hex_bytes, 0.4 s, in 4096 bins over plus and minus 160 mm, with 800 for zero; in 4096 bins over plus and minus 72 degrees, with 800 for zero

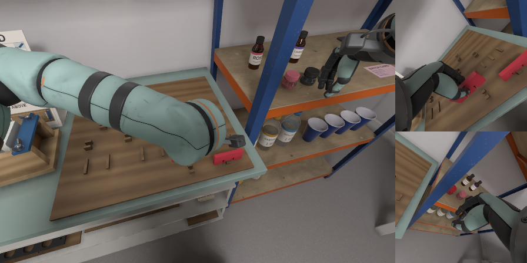R 261 218 300, 0 100 0, 17 0 98, 13, tips 13 26 104, 18 52 105, 3 52 105. L -25 354 248, 0 100 0, 29 0 -96, 6, tips 13 -28 104, 18 -47 105, 3 -47 105. Base. Head 0 40. Camera 469, 0 76 65, 100 0 0

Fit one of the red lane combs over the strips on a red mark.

7FF7FE7FF800800800D4F8008008008008008008008008004146514E28117FC67DFFF800800800800800800800800800800800800800800
